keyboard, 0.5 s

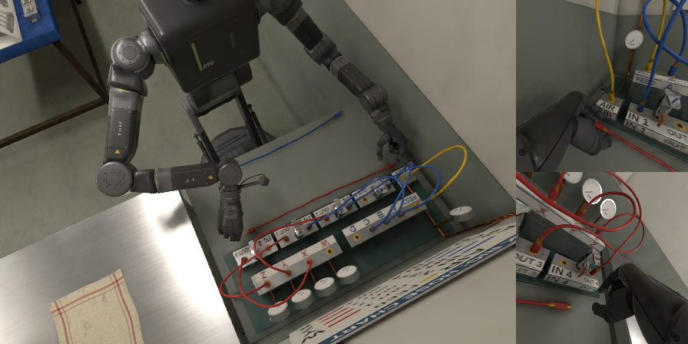R -134 994 190, -10 97 -22, 7 -21 -98, 11, tips 15 28 125, 15 64 125, 6 44 74, -10 40 66, -21 39 60. L 390 1024 447, -15 78 -61, -94 7 33, 20, tips 15 -22 124, 15 -71 125, 7 -43 74, -10 -40 66, -21 -39 60. Base. Camera 1076, -6 93 37, 100 7 0

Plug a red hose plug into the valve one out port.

R> d22 f15 w14 i1 q8 j19 L> x1
